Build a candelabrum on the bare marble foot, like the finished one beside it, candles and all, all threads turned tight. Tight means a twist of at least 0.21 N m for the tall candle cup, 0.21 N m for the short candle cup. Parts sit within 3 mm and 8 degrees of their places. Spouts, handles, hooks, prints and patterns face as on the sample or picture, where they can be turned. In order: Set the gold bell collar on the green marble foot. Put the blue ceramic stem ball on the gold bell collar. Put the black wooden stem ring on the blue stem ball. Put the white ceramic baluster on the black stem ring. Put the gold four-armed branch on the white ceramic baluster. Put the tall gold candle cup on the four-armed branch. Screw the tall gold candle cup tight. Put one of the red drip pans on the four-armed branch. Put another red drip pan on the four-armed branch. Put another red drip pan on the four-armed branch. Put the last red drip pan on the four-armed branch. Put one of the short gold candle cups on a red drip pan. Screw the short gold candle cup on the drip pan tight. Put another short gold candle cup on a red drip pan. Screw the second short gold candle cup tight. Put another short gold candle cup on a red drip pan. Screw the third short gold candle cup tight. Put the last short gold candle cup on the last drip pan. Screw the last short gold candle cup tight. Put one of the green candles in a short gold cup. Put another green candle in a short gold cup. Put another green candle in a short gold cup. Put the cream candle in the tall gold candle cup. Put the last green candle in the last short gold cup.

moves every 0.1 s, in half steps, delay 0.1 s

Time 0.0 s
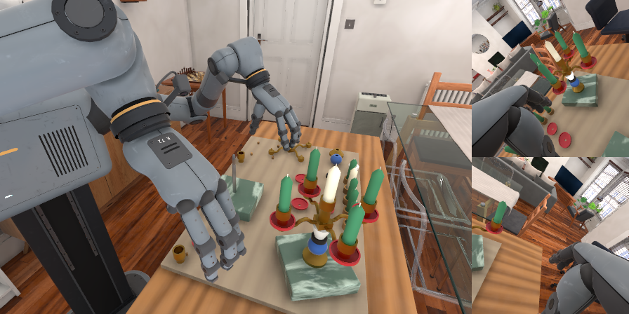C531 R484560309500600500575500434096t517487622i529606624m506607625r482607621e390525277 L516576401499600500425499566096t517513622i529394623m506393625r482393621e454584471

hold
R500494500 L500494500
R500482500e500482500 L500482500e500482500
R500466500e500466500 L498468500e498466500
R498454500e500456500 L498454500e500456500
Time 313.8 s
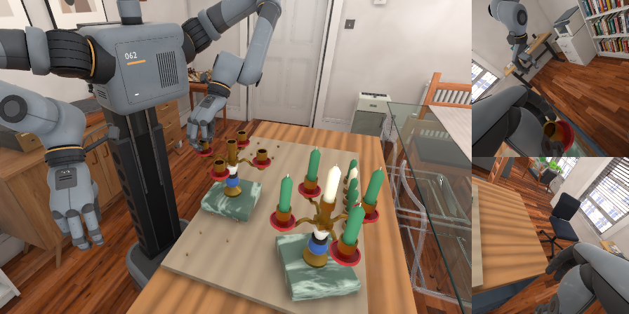C531 R424593338500600500536500407049t516514623i527580625m506580624r487540567e333512375 L470586413500600500553500584033t517478623i526429624m506429624r487460567e519488496

hold
hold
hold
L497498499
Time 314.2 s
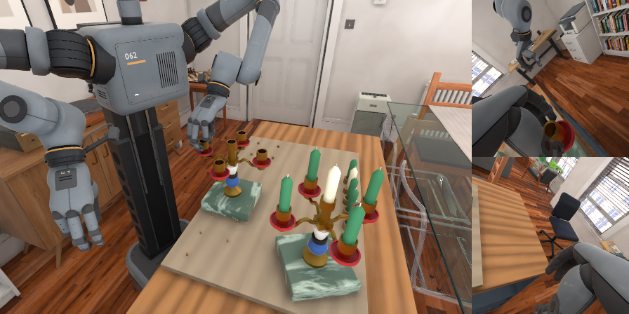C531 R424593338500600500536500407049t516514623i527580625m506580624r487540567e332512375 L470586413500600500552500586033t517478623i526429624m506429624r487460567e518487496

L497498499
hold
L500500500
hold
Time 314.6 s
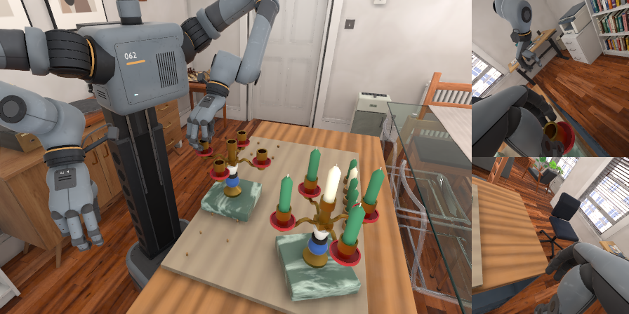C531 R424593338500600500536500407049t516514623i527580625m506580624r487540567e332512375 L470586413500600500552500586033t517478623i526429624m506429624r487460567e518487496

hold
L498500501t500497500i500503500m500503500
L498502501502506499500t500496500i500504500m500504500
L500502500502522499500t500496500m500504500
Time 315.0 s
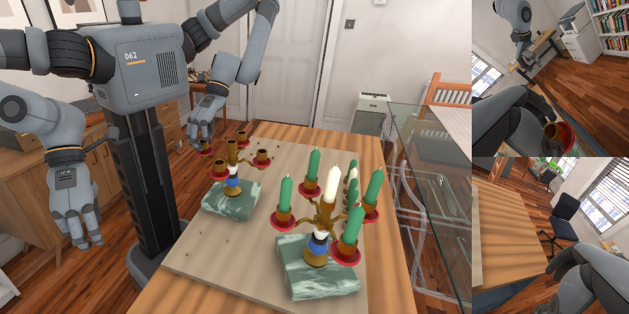C531 R424593338500600500536500407049t516514623i527580625m506580624r487540567e332512375 L470586413500600500552500585030t517476623i526430624m506430624r487460567e518486496

L502500499500542500500t500501500i500504500m500504500
L503500501500570500500t500497500i500501500m500501500e537578501
L503502501502594499500t501488497i500504499m500504498r500500498
L500502500502606499500t502477493i499509497m500509496r500500497
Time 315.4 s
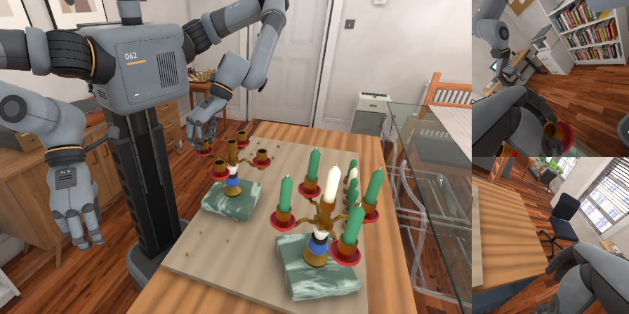C531 R424593338500600500536500407049t516514623i527580625m506580624r487540567e332513375 L470586413501600500582499557025t517475624i525433625m506433624r487460567e524498496

L498502501500608500500t503473490i499514496m500512495
L496500502500608500500t502475491r500500497
L496500502502606499500t503475491i499514496m500511496r500500497
L496500502501606497500i499513496e466506407
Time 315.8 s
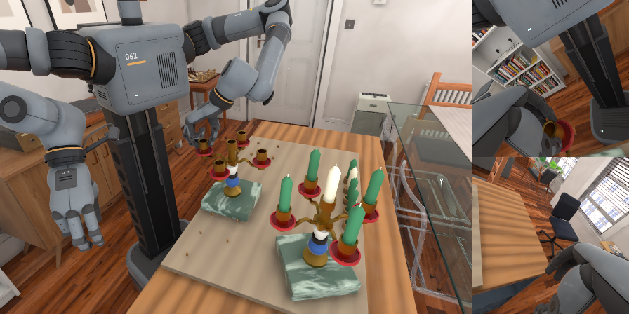C531 R424593338500600500536500407049t516514623i527580625m506580624r487540567e332513375 L470586413500600499598500480021t517472623i525434624m506435623r487460563e526509483

L496500502501608497500t503476492r500500497
L496500502503608496500t503478493i499511497m500509497
L498500501503608496500t502480494i499510497m500508497r500500497
L499500503500608496500t502482495i499509498m500507498r500499497
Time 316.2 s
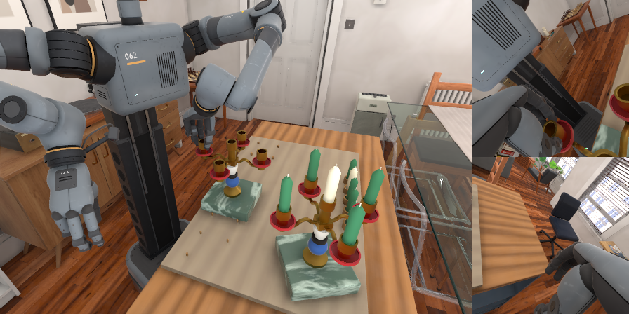C531 R424594338500600500536500407049t516514623i527580625m506580624r487540567e332512375 L470586413499600500553501415021t517472623i525434624m506435624r487459560e518511464

L499500503498608496500t501484495i499509498m500506498e453476452
L498500501501608497500t501484496i499508498
L500500500501608497500t501485496m500505498r500499499
L500500500500608496500t501486496
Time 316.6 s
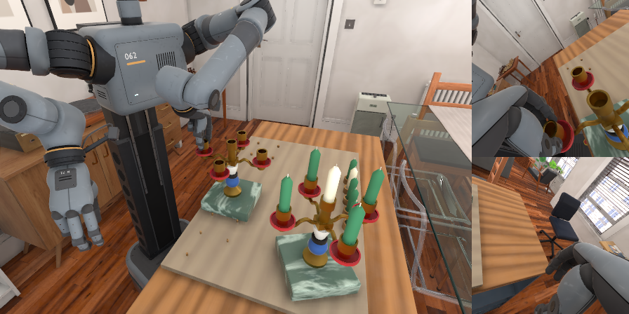C531 R424593338500600500536500407049t516514623i527580625m506580624r487540567e332512375 L470586413499600501475500403022t517472623i525433625m506435624r487458557e508507454

L500500500498608496500r500499499e475458495
L499500498498608496500
L499500498499600498500t501485496m500507498
L499500498499562498500t502484495i499510497m500508497
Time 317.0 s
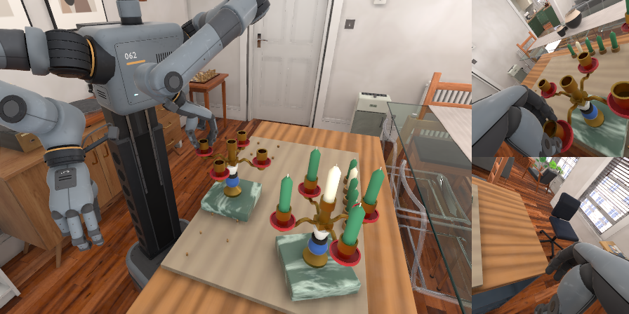C531 R424593338500600500536500407049t516514623i527580625m506580624r487540567e332512375 L469586413500600500413500451022t517471623i525433625m506434624r486457556e503500452

L501500497499522498500t502483495
L501500497
hold
Lt502487497i499508498m500506498
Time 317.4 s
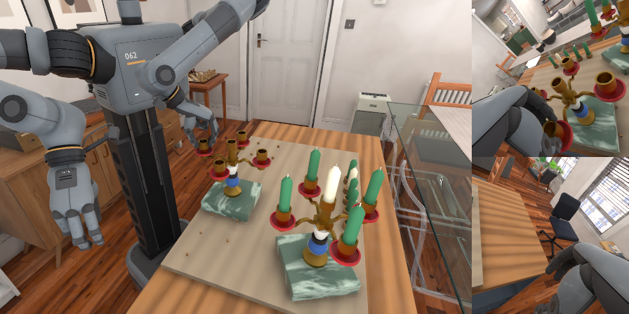C531 R424593338500600500536500407049t516514623i527580625m506580624r487540567e332512375 L469586413500600500405500467021t516471623i525433624m506434624r486457556e503497454

L500498500t501496499i500503499m500502499
Lt500501500i500499500m500499500
L500498500500498500500t500501500i500499500m500499500
L500498500500494500500t500502500i500498500m500498500
L500500500500478500500t500502500i500498500m500498500
L501500502500458500500t500503500i500498500m500498500
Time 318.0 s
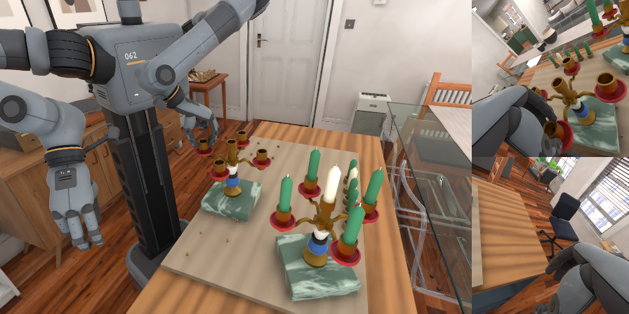C531 R424593338500600500536500407049t516514623i527580625m506580624r487540567e332512375 L469586413500600500406500465026t516474623i526431625m506432624r486457556e503497454

L503500501498430501500r500500501
L503502501498406501500t500502500m500498500r500501505
L503502501498396501500t501502500r500503506e515532499
L503500501498394501500r500502507
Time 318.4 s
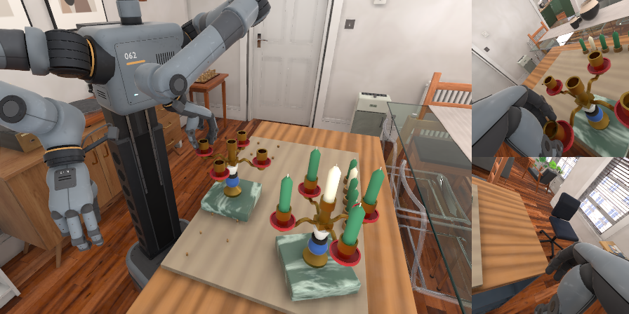C531 R424593338500600500536500407049t516514623i527580625m506580624r487540567e332512375 L470586413500600500435500424030t516476623i526429625m506430624r487458558e504502452

L501500502499392503500r500501505
L500500504499394503500r500500504
L502500504500394500500e542518543
L503500501498394501500r500500502
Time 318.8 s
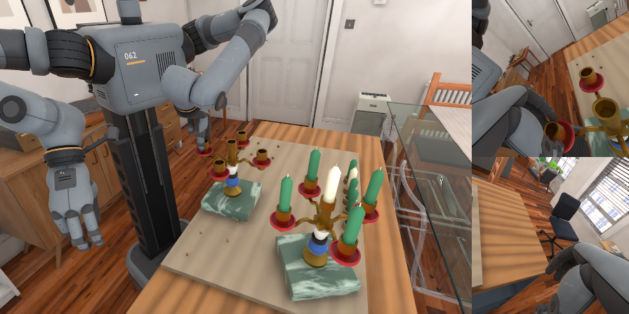C531 R424593338500600500536500407049t516514623i527580625m506580624r487540567e332512375 L470586413500600500510500400032t517477623i526429625m506429624r487460565e511509456

L500500500498394501500
L501500502499394503500e544500572
L499500503499394503500
L499500503498394501500
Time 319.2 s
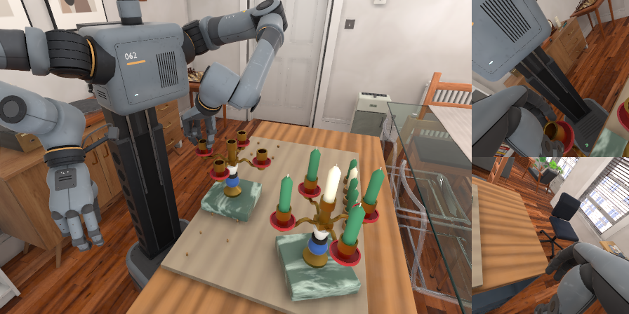C531 R424593338500600500536500407049t516514623i527580625m506580624r487540567e332512375 L470586413501600501579500439032t517477623i526429625m506429624r487460567e520510469

L499500503497394499500
L500498500496394502500
L500498500496394502500
L498500501497396499500
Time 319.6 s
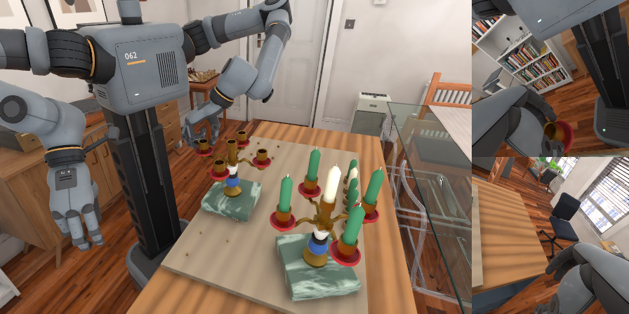C531 R424593338500600500536500407049t516514623i527580625m506580624r487540567e332512375 L470586413500600501599499515032t517477623i526429625m506429624r487460567e526508488

L497498499497402499500e476426541
L496498500496408502500
L496498500496436502500
L497498499498472501500
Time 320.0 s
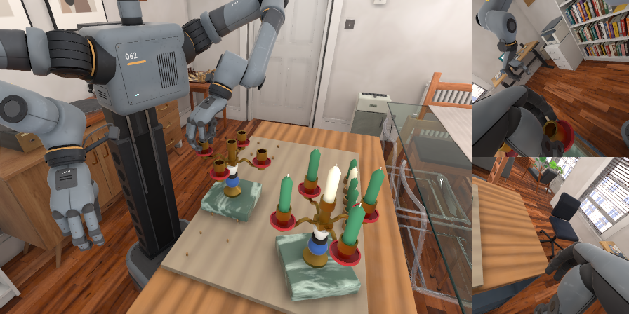C531 R424593338500600500536500407049t516514623i527580625m506580624r487540567e332513375 L470586413500600501562499579032t517477623i526429625m506429624r487460567e522492497

hold
hold
hold
hold
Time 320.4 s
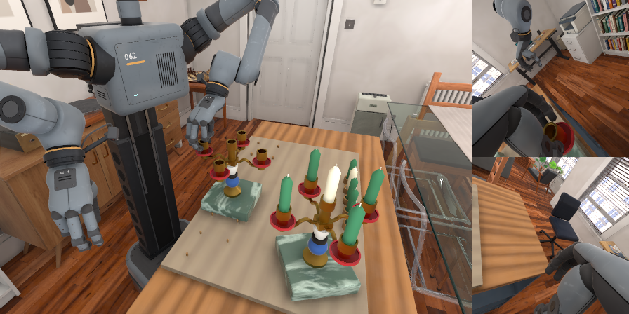C531 R424593338500600500536500407049t516514623i527580625m506580624r487540567e332513375 L470586413500600500551500586032t517478623i526429625m506429624r487460567e518487496

Lt500498500i500503500m500503500
L500500500500506500500t500492500i499509500m500508500
L503500501500522500500t500497500i500503500m500503500
L503500501500542500500t500494499i500502499m500501499r500500499
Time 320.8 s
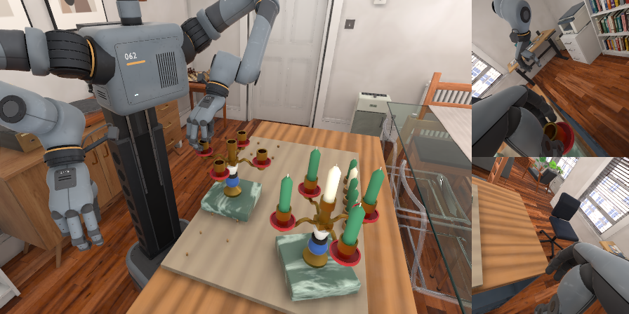C531 R424593338500600500536500407049t516514623i527580625m506580624r487540567e332513375 L469586413500600500553500585028t517476623i525432625m506432624r487460567e519488496

L503502501502568499500t501485496i500504498m500504498r500500497
L502502499502590499500t502476492i499511496m500509496
L499502498502598499500t502477492i499512496m500511496r500500497
L499500498500600500500t501476492i499515496m500513495r500500497e501540432
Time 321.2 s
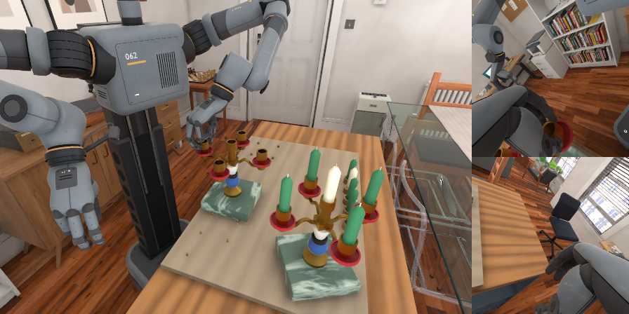C531 R424593339500600500536500407049t516514623i527580625m506580624r487540567e332513375 L470586414500600500586499550022t518471623i525433624m506433624r487460564e526504495

L497500499500602500500r500500497
L497500499502602499500m500512496r500500497
L498500501501600497500i499513496r500500497
L498500501501600497500
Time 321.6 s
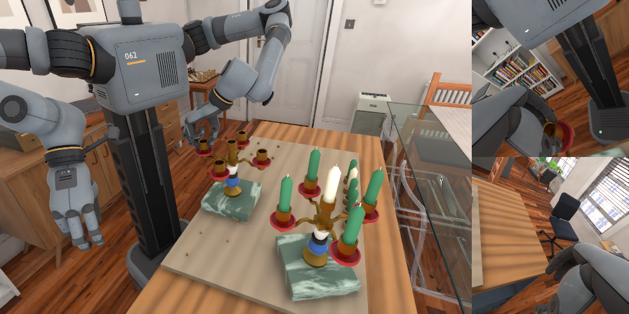C531 R424593338500600500536500407049t516514623i527580625m506580624r487540567e332512375 L470586414500600500597500477021t517472623i525435624m506434623r487460561e525511480

L498500501503600496500t503475491r500499497
L498500501503598496500e456494426
L496500502501588497500
L496500502501574497500r500499499
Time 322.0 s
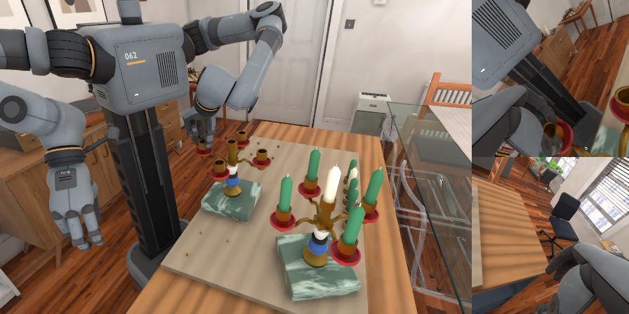C531 R424593338500600500536500407049t516514623i527580625m506580624r487540567e332512375 L470586413500600500556500417021t517472623i525435624m506434624r487459558e517512463

L498500501501568497500
L498500501501568497500
L499500503501568497500e472480476
L499500503501564497500
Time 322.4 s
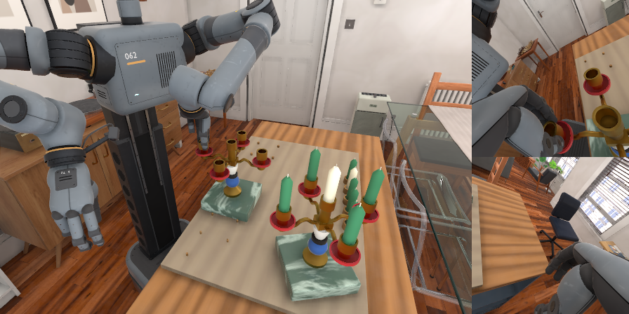C531 R424593338500600500536500407049t516514623i527580625m506580624r487540567e333512375 L470586413500600500506500400020t520472623i525435624m506435624r487458557e511510456

L499500503501548497500t496475491m500509496r500499500
L501500502499532498500
L503500501500524500500
L503500501500524500500
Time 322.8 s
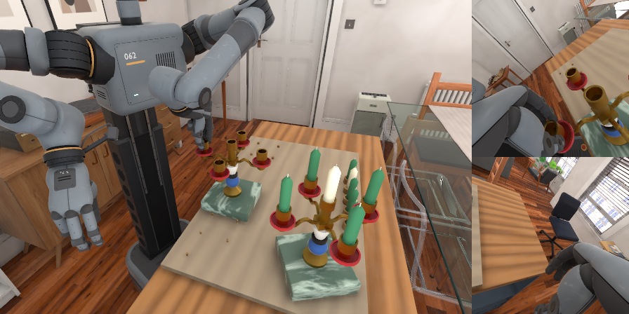C531 R424593338500600500536500407049t516514623i527580625m506580624r487540567e332513375 L470586413500600500470500405020t521472623i525434624m506437623r486457557e507507453

L503500501499524498500
L500500500500494500500t495476491
hold
hold
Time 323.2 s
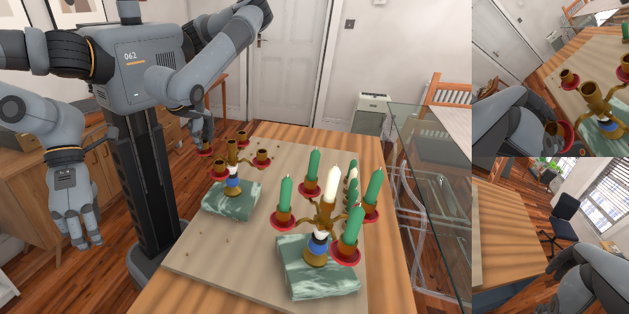C531 R424593338500600500536500407049t516514623i527580625m506580624r487540567e332512375 L470586413500600500462500407020t520471623i525434624m506436623r486457557e507506452

L501500502
hold
hold
Rt500497501i500504501m500494498 Lt495476492
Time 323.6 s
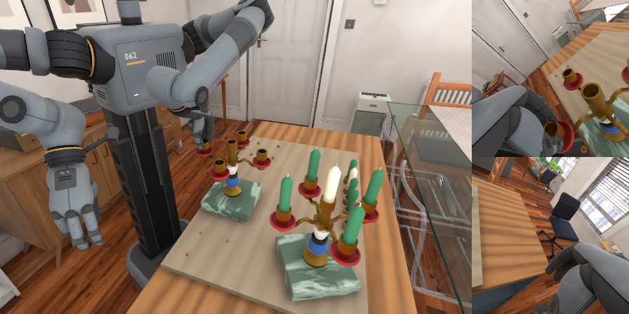C531 R424593338500600500536500407049t516514623i527580625m506580624r487540567e332512375 L470586413500600501465500406020t519471623i525434624m506436623r486457557e507507452

Rt500488501i501513501m500479487
Rt500479500i502520500m500468469
Rt501478498i502518499m500473460
Rt501484498i502514498m500485468
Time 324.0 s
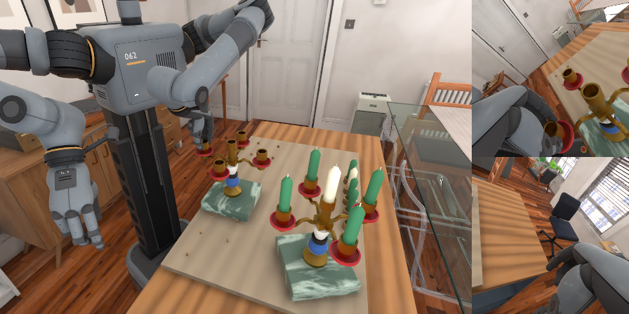C531 R424593338500600500536500407056t516503624i528592626m506559611r487540567e332512375 L470586413500600501465500406020t518472623i525434624m506436623r486457557e507507452

hold
Rt500497499m500498493
Rm500500495
R505498504501500497500t500507502i500497501m500500496 Lt498482494i499510497m500506497
